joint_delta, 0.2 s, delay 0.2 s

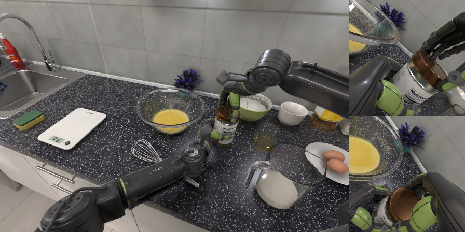R joints 98 83 -85 118 70 -77 51, 446 -395 137, -1 3 -100, 96 -26 -2, 77, tips 16 3 125, 21 94 125, 4 95 126, -13 89 122, -27 91 108. L joints 61 -21 -91 61 -16 -30 163, 443 -398 61, -3 -97 -23, -100 3 0, 71, tips 15 -7 124, 21 -94 127, 4 -92 125, -13 -91 121, -27 -91 108. Torso joints 408. Camera 100 -40 489, 71 -32 -63, -41 -91 0

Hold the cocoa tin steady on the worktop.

R495501498503495506504485t501546491i499473499m501485499r501494500l500501500 L500500500500501500500485t500455488i500517502m500520497r500510500l500500500
